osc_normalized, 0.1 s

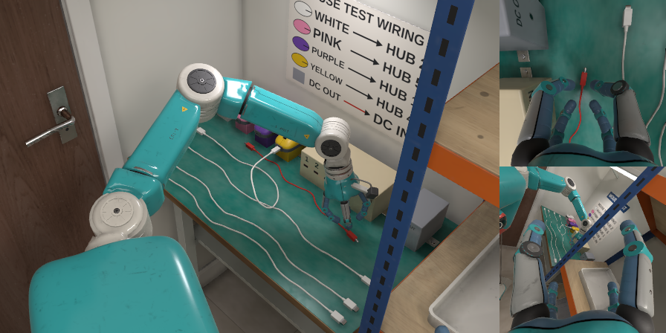R 338 -195 379, 20 97 -15, 97 -21 -9, 126, tips 0 -73 123, 72 0 123, 0 72 123, -72 0 123. L 546 304 59, 17 -22 -96, -43 -90 13, 34, tips 0 24 123, 24 0 123, 0 -24 123, -24 0 123. Base. Camera 31 -413 1011, 26 68 -68, 93 -37 0

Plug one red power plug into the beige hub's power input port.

[0.000, 0.000, 0.000, 0.000, 0.000, 0.000, -1.00, 0.000, 0.000, 0.000, 0.000, 0.000, 0.000, 0.000, 0.000, 0.000, 0.000, 0.000, 0.000, 0.007, 0.004, -0.029, -0.031, 0.018, -0.069, 0.46, 0.000, 0.000, 0.000, 0.000, 0.000, 0.000, 0.000, 0.000, 0.000, 0.000, 0.000, 0.000, 0.000, 0.000, 0.000]
